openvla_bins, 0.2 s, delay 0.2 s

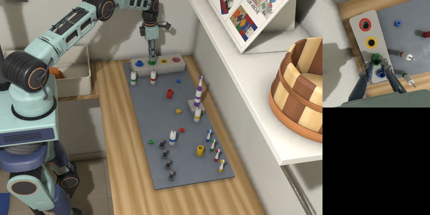R -46 -260 1771, 2 71 70, 23 68 -70, 24. Base. Camera 1132, 6 -72 -69

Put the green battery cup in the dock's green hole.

128 131 131 128 128 128 33 128 128 128
